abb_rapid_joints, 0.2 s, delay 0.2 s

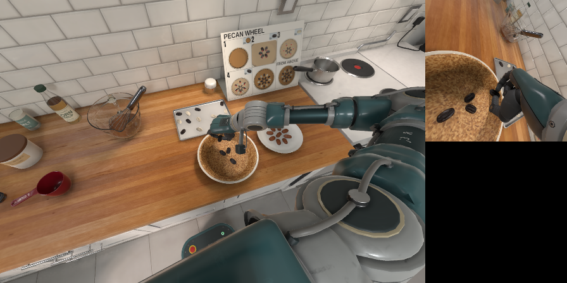R joints 62 78 -90 126 50 -36 11, 428 -209 61, 14 -12 -98, 66 75 0, 4, tips 18 33 106, 18 60 108, 6 44 65, -10 42 58, -22 41 52. Torso joints 818. Base. Head -24 58. Camera 115 -34 614, 48 -21 -85, -41 -91 0
MoveAbsJ [61.7,78.0,-90.0,126.1,49.9,-35.9,11.0], vmax, fine, tool0;
g_MoveTo 4.0;
Set_thumb [17.5,33.2,105.8];
Set_index [18.1,60.0,107.8];
Set_middle [6.2,44.4,64.6];
Set_ring [-10.3,41.7,57.8];
Set_little [-21.7,41.2,52.2];
Set_torso [817.8];
Set_base [0.0,0.0,0.0];
Set_head [-24.4,58.2];

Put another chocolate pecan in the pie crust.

MoveAbsJ [49.2,82.6,-93.1,136.0,21.4,-33.5,25.4], vmax, fine, tool0;
g_MoveTo 0.0;
Set_thumb [17.4,35.2,104.6];
Set_index [18.2,56.7,105.7];
Set_middle [6.2,44.5,64.6];
Set_ring [-10.4,41.9,57.7];
Set_little [-21.4,41.2,52.1];
